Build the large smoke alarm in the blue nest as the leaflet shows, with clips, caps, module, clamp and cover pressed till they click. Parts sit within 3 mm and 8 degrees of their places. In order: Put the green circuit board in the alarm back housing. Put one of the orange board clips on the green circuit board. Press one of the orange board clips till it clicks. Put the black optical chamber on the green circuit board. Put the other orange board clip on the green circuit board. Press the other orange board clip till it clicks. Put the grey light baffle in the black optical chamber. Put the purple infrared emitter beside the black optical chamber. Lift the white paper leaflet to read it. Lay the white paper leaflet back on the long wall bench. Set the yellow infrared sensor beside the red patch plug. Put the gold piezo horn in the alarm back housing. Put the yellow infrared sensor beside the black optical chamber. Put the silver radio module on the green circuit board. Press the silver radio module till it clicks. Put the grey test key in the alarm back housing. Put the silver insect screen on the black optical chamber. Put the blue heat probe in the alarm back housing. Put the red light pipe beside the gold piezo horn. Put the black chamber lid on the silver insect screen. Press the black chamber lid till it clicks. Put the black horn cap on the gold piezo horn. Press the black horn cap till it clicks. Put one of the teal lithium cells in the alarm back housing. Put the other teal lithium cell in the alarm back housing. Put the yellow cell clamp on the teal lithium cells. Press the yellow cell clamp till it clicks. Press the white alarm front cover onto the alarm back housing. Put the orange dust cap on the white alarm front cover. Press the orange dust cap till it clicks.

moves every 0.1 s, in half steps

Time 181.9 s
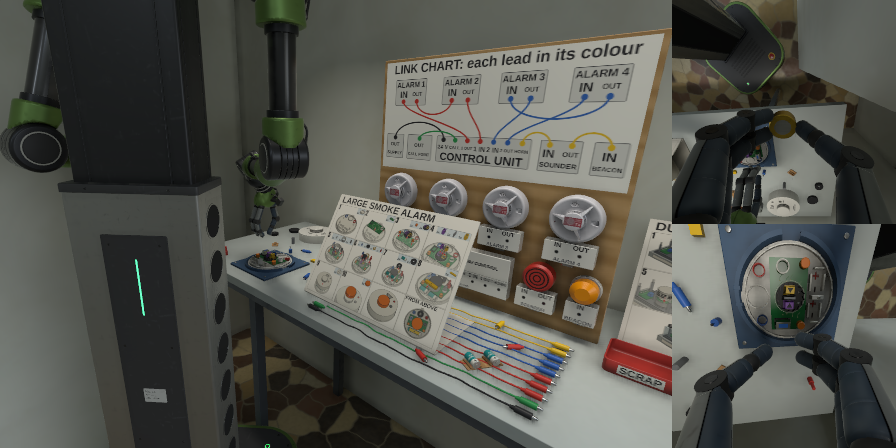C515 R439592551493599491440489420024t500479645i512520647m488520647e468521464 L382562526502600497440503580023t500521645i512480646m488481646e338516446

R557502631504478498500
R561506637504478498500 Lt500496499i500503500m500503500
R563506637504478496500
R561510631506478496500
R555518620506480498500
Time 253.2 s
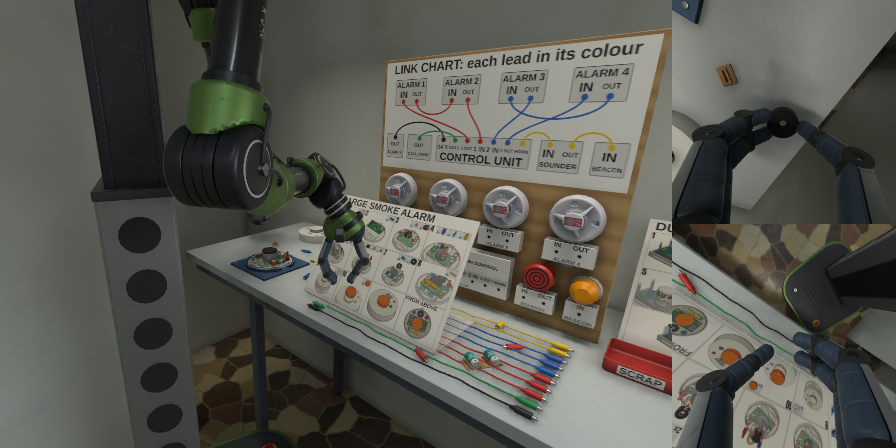C515 R505584436498600496400498505021t500480645i512518647m488518646e464514358 L424597601500600500405500531026t500523645i512478646m488480646e427518515

B521442500
B522439499
B523436499
B524435499
B523436500
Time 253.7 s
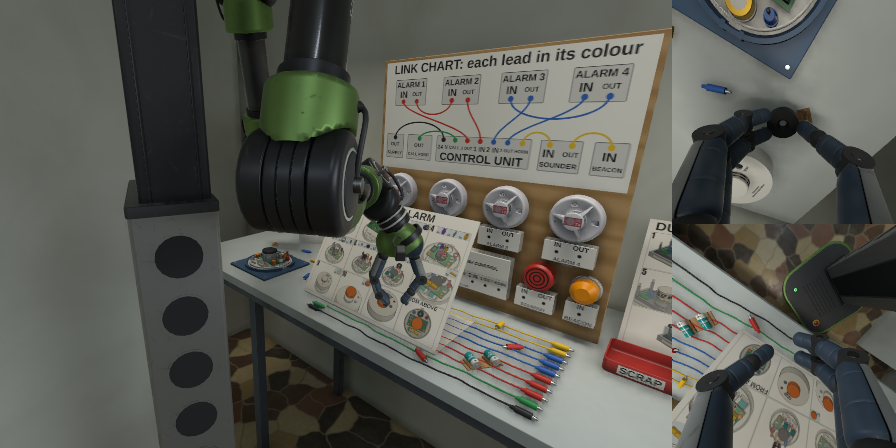C515 R532584411498600496400498505021t500480645i512518647m488518646e491514335 L451597576500600500405500531026t500523645i512478646m488480646e453517491

B522438500
B521442500
B520447499
B517453499
B514459500
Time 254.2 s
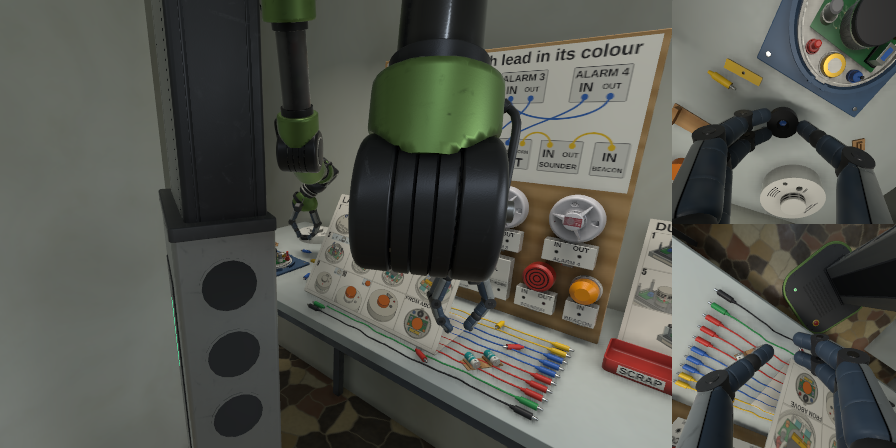C515 R555584390498600496400498505021t500480645i512518647m488518646e514514313 L474597555500600500405500531026t500523645i512478646m488480646e477517470

B512467500
B509476500
B505486500
hold
hold
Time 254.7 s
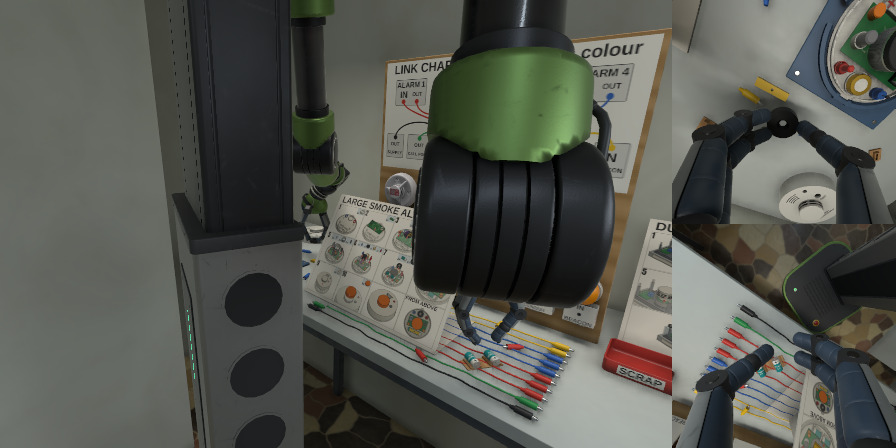C515 R562584383498600496400498505021t500480645i512518647m488518646e523514304 L481597548500600500405500531026t500523645i512478646m488480646e486517461

hold
hold
hold
hold
hold
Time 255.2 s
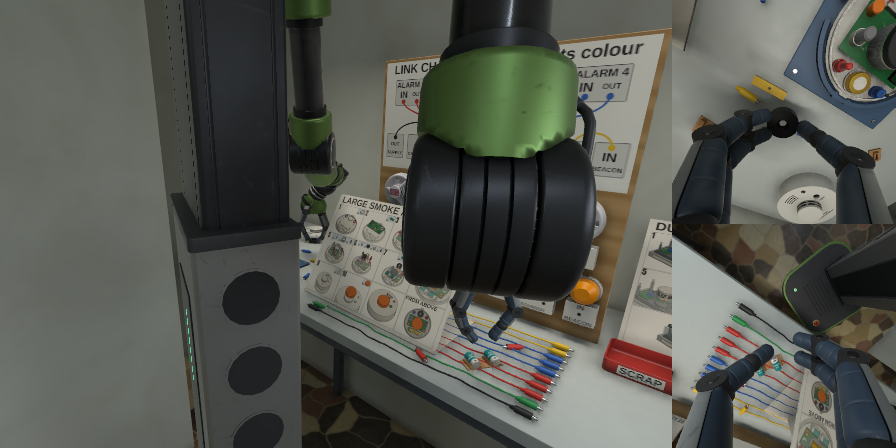C515 R561584383498600496400498505021t500480645i512518647m488518646e523514305 L481597549500600500405500531026t500523645i512478646m488480646e485517461

hold
hold
L496496500
L489476498500498500500
L475458495500494500500
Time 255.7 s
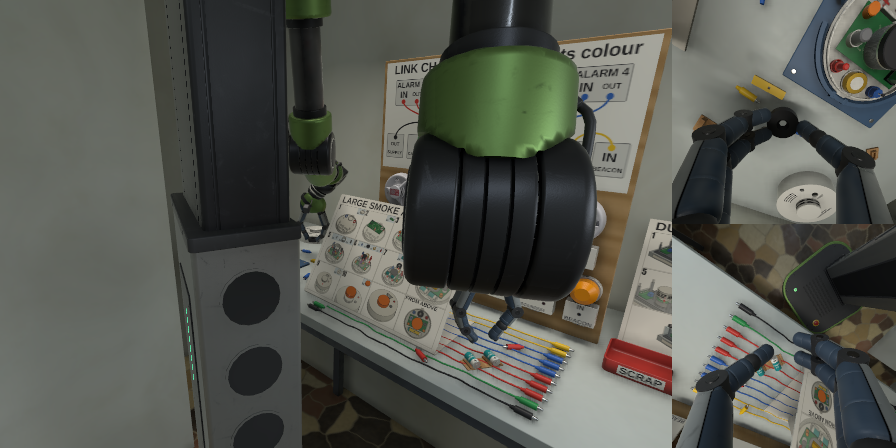C515 R561584384498600495400498505021t500480645i512518647m488518646e523514304 L480595549500600500405500531026t500523645i512478646m488480646e485517461

L442462491500484500500
L408482487500474500500
L381500485502468501500
L374512486501466503500
L399538489501472503500
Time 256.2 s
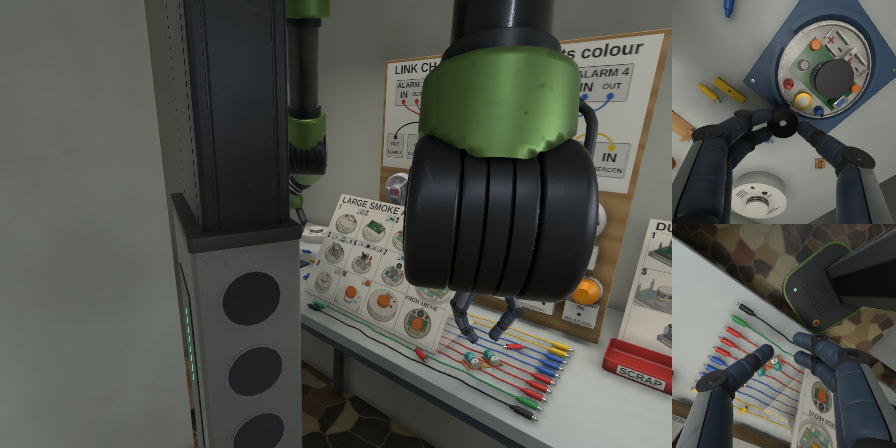C515 R561584383498600496400498505021t500480645i512518647m488518646e523514305 L458593547500600500401500511026t500523645i512478646m488480646e481518460

L435562492501482503500
L471572494
L490562497
L499538497
L499516497500500500500
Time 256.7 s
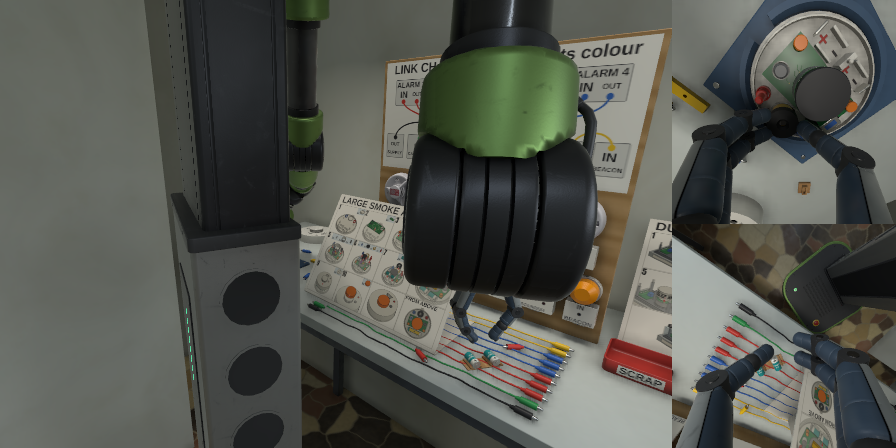C515 R561584384498600496400498505021t500480645i512518647m488518646e523514304 L453606546499600500400499505026t500523645i512478646m488480646e479516466

hold
hold
hold
L501500498
L501504498
L501508498
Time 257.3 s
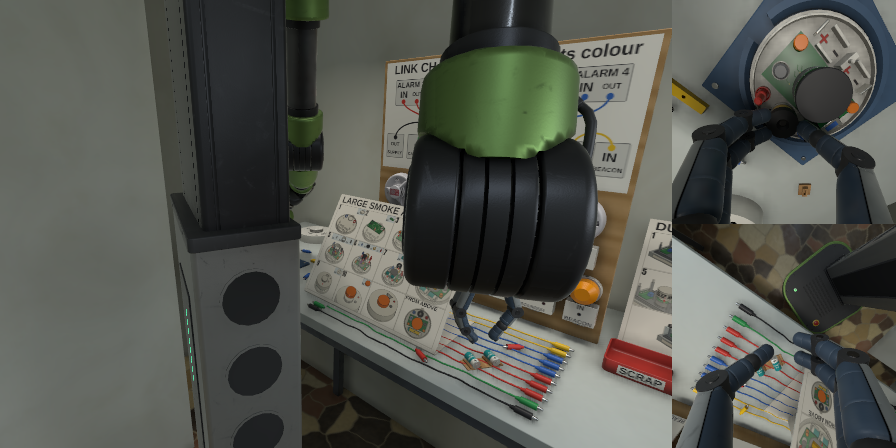C515 R561584383498600496400498505021t500480645i512518647m488518646e523514305 L453606546499600500400499505026t500523645i512478646m488480646e479516466

L501510498
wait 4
Lt500498500i500501500m500501500
Lt500499500i500501500m500501500
Lt500502500i500498500m500498500
Lt500503500i500497500m500497500
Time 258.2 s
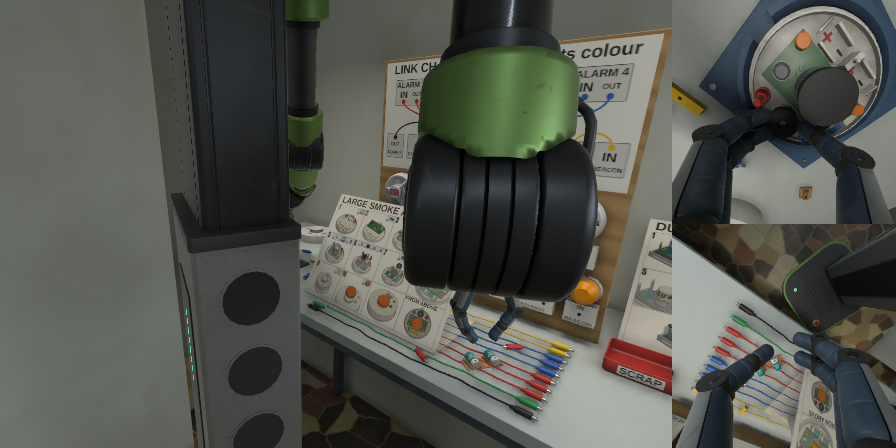C515 R561584384498600496400498505021t500480645i512518647m488518646e523514305 L453608546499600500400499505029t500524646i512477646m488479646e479516467

Lt500504500i500496500m500496500
Lt500504500m500495500
hold
hold
L499492497
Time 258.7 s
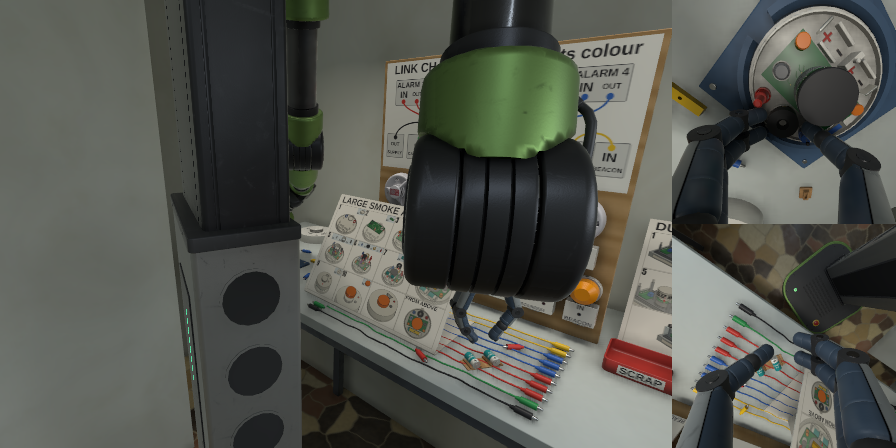C515 R561584384498600496400498505021t500480645i512518647m488518646e523514305 L453608546499600500400499505037t500528646i512473646m488474646e479516467

L499480497m500499500
L508474498
L524478495500500496500
L536488494
L539496493500500493500
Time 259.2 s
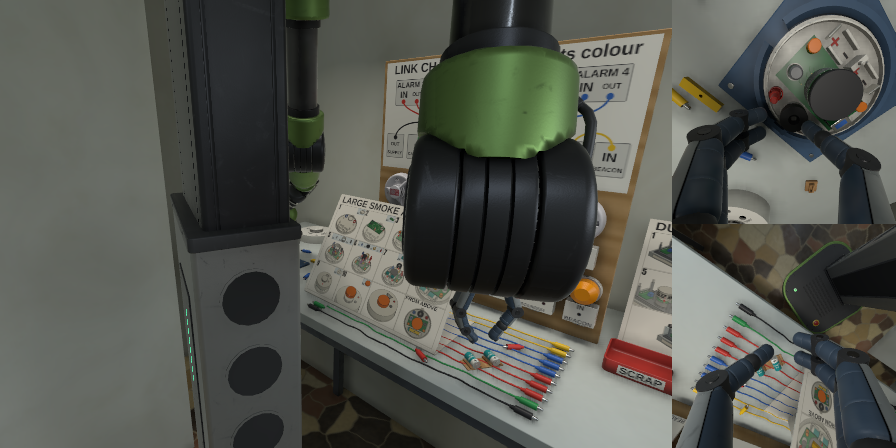C515 R561584383498600496400498505021t500480645i512518647m488518646e523514305 L457604545501600500400501505038t500528646i512473646m488473646e480517465

L534500494
hold
hold
hold
hold
L499502497
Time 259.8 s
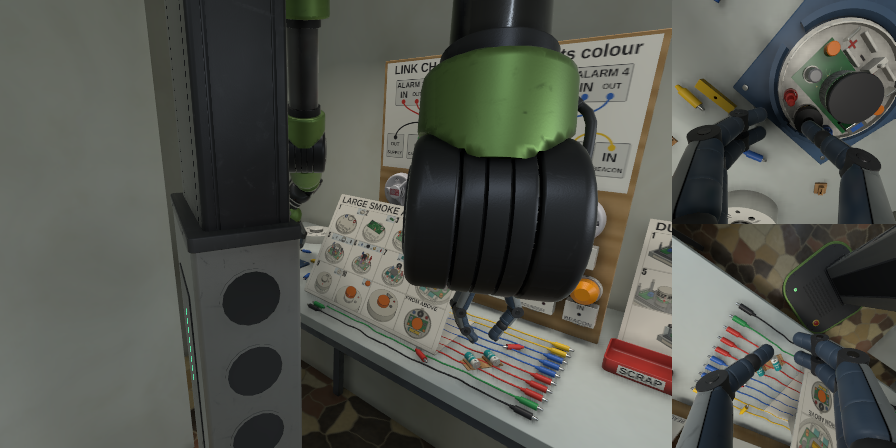C515 R561584384498600496400498505021t500480645i512518647m488518646e523514305 L460604545503600500400503505038t500528646i512473646m488473646e480517464

L499506497
L499512497
L498514499
L498514499
L499516497
